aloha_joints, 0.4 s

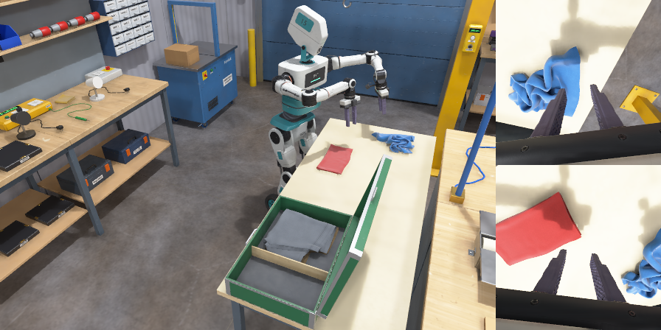R joints 93 16 -87 98 -99 93 -88, 469 -22 188, 21 -3 -98, 19 98 2, 44. L joints 103 46 -100 98 -93 90 -79, 514 270 188, 14 16 -98, -76 64 0, 44. Torso joints 378. Base. Camera 1583 -1857 1319, -62 54 -57, 67 74 -4
[1.790, 0.801, -1.746, 1.710, -1.632, 1.571, -1.374, 0.34, 1.627, 0.284, -1.515, 1.709, -1.722, 1.628, -1.531, 0.34, 0.378, 0.000, 0.000, 0.000]

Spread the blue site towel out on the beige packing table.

[1.768, 0.817, -1.758, 1.634, -1.719, 1.492, -1.589, 0.34, 1.620, 0.152, -1.536, 1.654, -1.798, 1.542, -1.689, 0.34, 0.378, 0.000, 0.000, 0.000]
